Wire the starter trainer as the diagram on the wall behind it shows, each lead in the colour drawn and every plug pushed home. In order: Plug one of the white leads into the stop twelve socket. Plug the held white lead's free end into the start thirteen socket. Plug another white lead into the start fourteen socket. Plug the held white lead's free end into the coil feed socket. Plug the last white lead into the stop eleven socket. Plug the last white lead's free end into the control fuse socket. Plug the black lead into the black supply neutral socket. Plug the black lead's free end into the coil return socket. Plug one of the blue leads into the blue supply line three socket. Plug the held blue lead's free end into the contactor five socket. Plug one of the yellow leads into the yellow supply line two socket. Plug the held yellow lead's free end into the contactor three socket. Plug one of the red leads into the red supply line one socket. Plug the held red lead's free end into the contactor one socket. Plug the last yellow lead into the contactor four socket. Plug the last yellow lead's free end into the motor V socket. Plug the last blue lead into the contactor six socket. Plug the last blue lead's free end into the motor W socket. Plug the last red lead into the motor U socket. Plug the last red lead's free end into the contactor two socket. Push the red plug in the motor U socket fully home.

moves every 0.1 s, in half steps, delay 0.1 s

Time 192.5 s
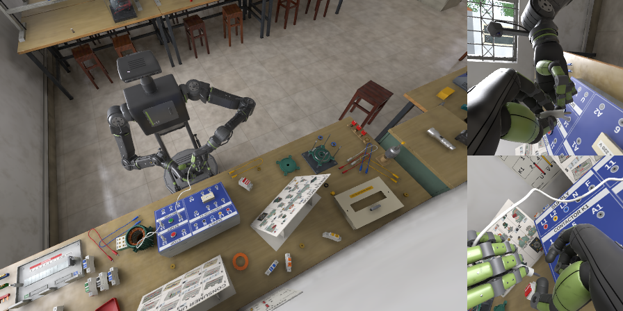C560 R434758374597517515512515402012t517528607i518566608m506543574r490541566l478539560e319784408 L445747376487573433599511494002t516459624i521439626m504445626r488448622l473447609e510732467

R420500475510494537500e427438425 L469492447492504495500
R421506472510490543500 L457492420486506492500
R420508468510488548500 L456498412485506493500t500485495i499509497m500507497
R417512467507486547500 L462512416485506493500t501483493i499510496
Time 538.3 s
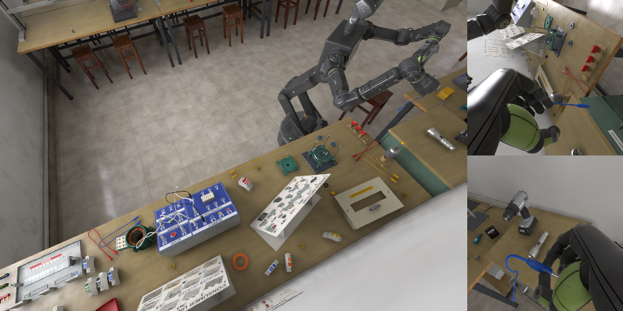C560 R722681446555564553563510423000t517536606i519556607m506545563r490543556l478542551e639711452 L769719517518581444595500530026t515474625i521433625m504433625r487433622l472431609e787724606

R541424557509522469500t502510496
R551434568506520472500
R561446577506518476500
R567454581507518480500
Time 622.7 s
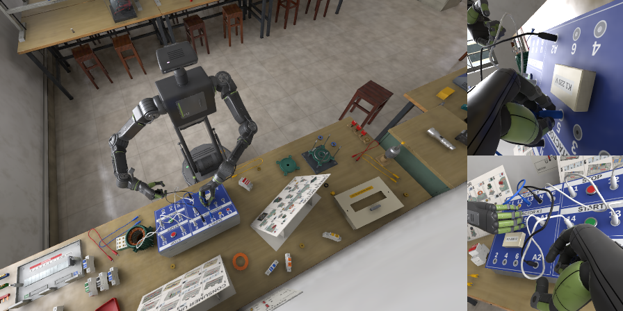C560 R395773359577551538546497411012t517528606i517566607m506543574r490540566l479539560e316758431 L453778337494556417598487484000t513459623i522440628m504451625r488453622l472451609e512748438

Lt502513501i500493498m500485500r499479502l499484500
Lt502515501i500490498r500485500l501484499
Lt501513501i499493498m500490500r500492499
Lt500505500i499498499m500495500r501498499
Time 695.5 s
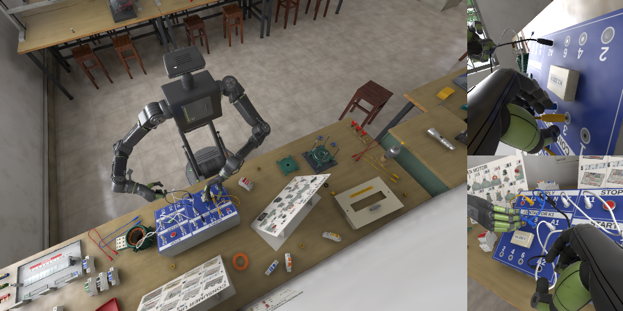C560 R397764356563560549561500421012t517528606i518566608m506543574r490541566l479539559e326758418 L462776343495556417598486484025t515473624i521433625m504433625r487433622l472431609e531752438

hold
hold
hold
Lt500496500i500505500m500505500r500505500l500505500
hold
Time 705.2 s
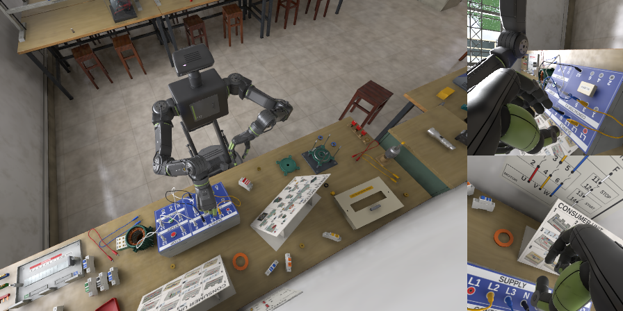C560 R472726318500600500524500403010t518529606i518564608m507544575r490541566l479539560e413722370 L502719378490581442599500483025t515473624i521433625m504433626r487432622l473430609e564721451

B504542506
B505546507
B505550508
B505554509
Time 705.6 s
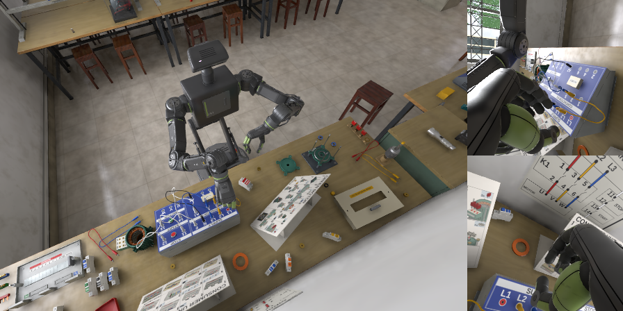C560 R492726325500600500526500403010t518529606i518564608m507544575r490541566l479539560e434722377 L522719385491581442599500485025t515473624i521433625m504433626r487432622l473430609e583721460

B505557509
B505559510
B506562510
B506565511
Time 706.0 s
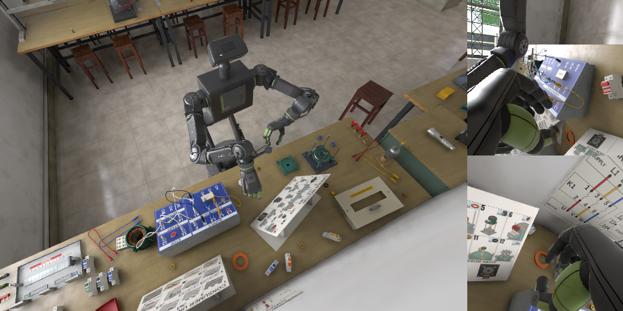C560 R520726336500600500528500404010t518529606i518564608m507544575r490541566l479539560e460722386 L548719397493581442599500488025t515473624i521433625m504433626r487432622l473430609e607721473

B506566511
B506568511
B507569511
B507570511
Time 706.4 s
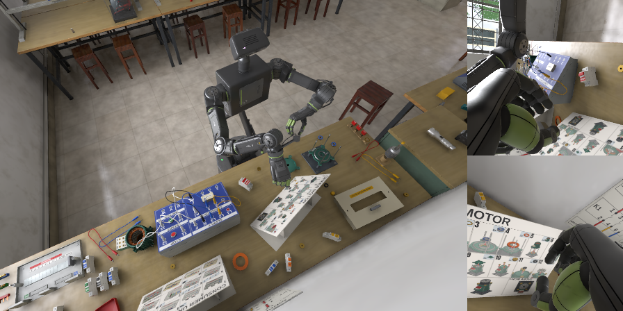C560 R552726349500600500531500405010t518529606i518564608m507544575r490541566l479539560e491722397 L577719410495581441600500491025t515473624i521433625m504433626r487432622l473430609e635721489

B506570511
B506570511
B506570511
B506569511
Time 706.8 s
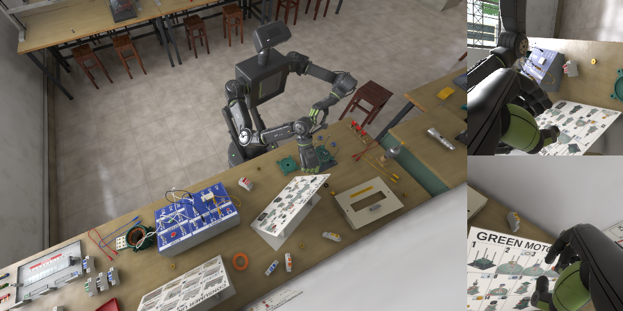C560 R584726364500600500535500406010t518529606i518564608m507544575r490541566l479539560e522722409 L608719426497581441600500494025t515473624i521433625m504433626r487432622l473430609e662721507

B506568511
B506567511
B506565510
B506562510
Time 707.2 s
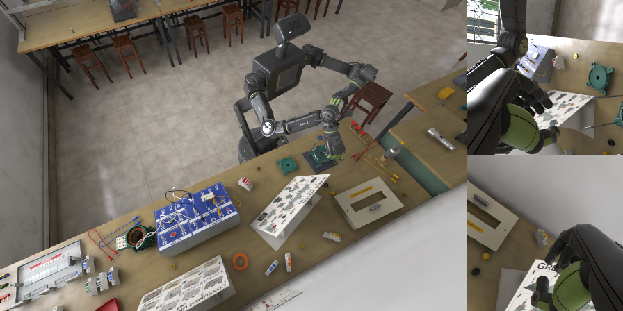C560 R615726379500600500538500407010t518529606i518564608m507544575r490541566l479539560e551722423 L637719442499581441600500497025t515473624i521433625m504433626r487432622l473430609e688721524

B506560510
B506557509
B505554509
B505551508
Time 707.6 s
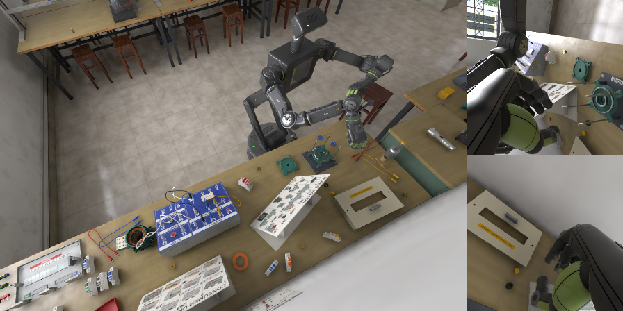C560 R642726393500600500540500408010t518529606i518564608m507544575r490541566l479539560e576722434 L662719457500581441600500500025t515473624i521433625m504433626r487432622l473430609e710721540

B504547508
B504543507
B504538506
B504534505
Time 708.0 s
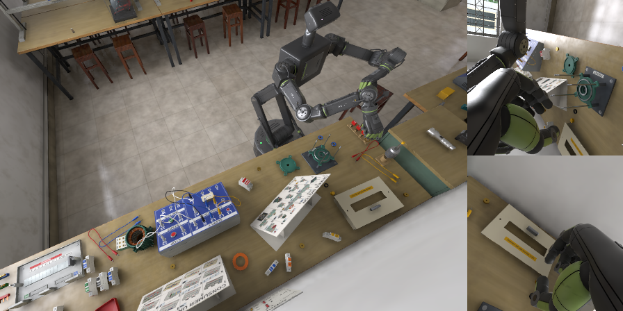C560 R663725405500600500542500409010t518529606i518564608m507544575r490541566l479539560e595722444 L681719469501581441600500502025t515473624i521433625m504433626r487432622l473430609e727721552

B503529505
B502525504
B502520503
B501515502
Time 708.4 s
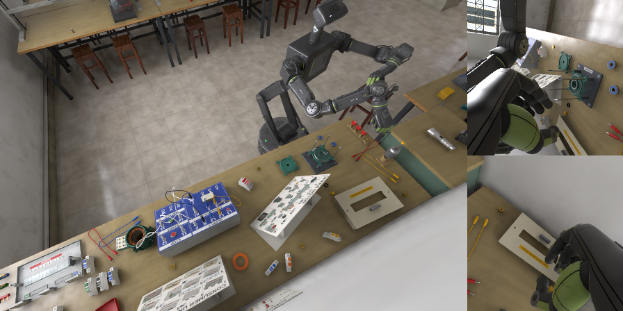C560 R675726412500600500544500410010t518529606i518564608m507544575r490541566l479539560e605722450 L693719476502581441600500504025t515473624i521433625m504433626r487432622l473430609e736721560

B501510502
hold
hold
hold
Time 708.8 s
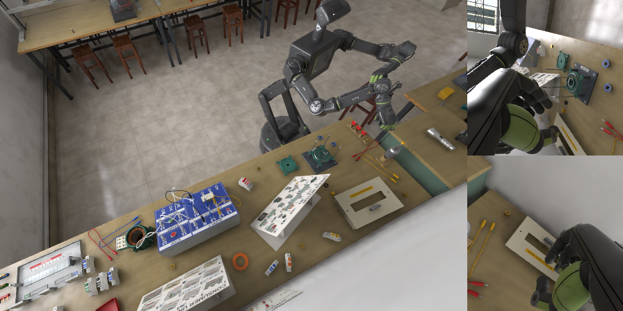C560 R679725415500600500544500410010t518529606i518564608m507544575r490541566l479539560e608722451 L696719479503581441600500504025t515473624i521433625m504433626r487432622l473430609e738721561

hold
hold
hold
R499546509
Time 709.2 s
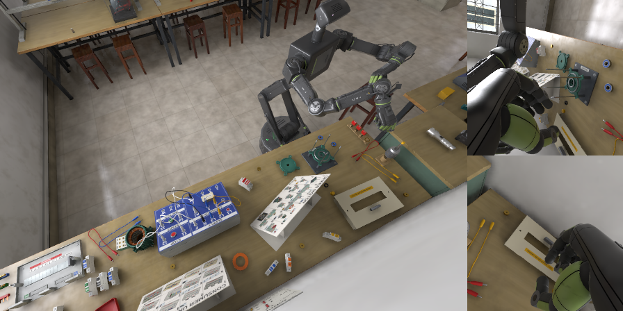C560 R678726414500600500544500410010t518529606i518564608m507544575r490541566l479539560e608722451 L695719478503581441600500504025t515473624i521433625m504433626r487432622l473430609e738721561

R499596513500502500500
R496622512
R496618512500502500500
R496618512500504500500
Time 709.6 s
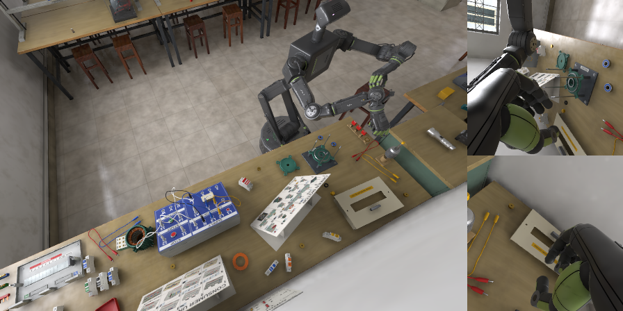C560 R678745416500600500543500410010t518529606i518564608m507544575r490541566l479539560e602738453 L696719478503581441600500504025t515473624i521433625m504433626r487432622l473430609e738721561

R499616513
R498616511500502500500e473556519
R498616507500502500500
R498616505
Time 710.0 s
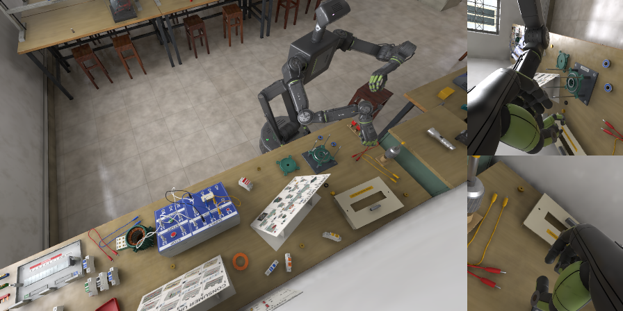C560 R678771418500600500541500409010t518529606i518564608m507544575r490541566l479539560e597751457 L696719479503581441600500504025t515473624i521433625m504433626r487432622l473430609e738721561

R498616507500502500500
R500616504499504498500
R500608504
R499566503
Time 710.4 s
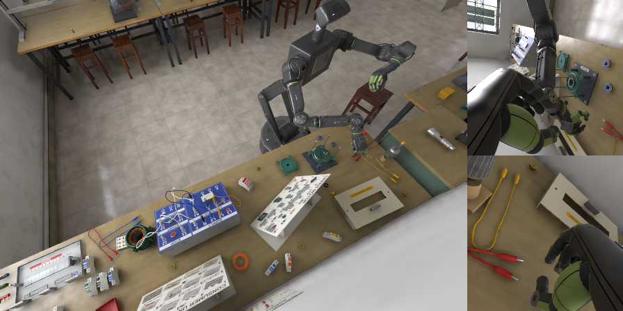C560 R678796419500600500540500408010t518529606i518564608m507544575r490541566l479539560e594761463 L696719478503581441600500504025t515473624i521433625m504433626r487432622l473430609e738721561

R498520501
hold
hold
R499496503
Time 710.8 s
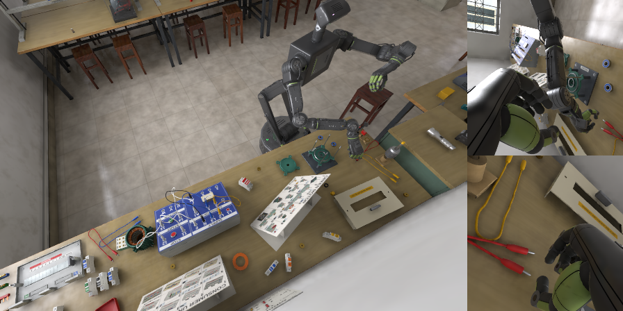C560 R677802419500600500540500408010t518529606i518564608m507544575r490541566l479539560e594762464 L696719478503581441600500504025t515473624i521433625m504433626r487432622l473430609e738721561

hold
hold
L497496503
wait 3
R521522509500496500500
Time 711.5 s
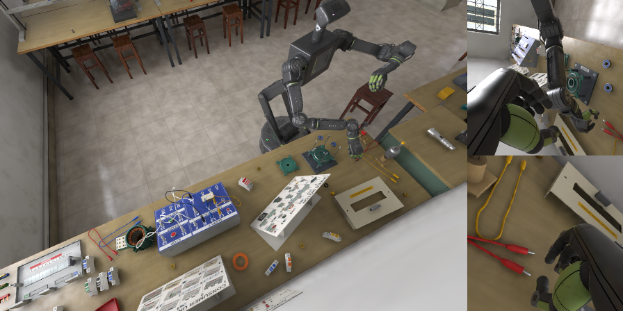C560 R677802419500600500540500408010t518529606i518564608m507544575r490541566l479539560e594762464 L695719479503581441600500504025t515473624i521433625m504433626r487432622l473430609e738721561

R538544516500492500500e532504511
R528544517500492500500e523506510
R507528512e505508507
R493518515
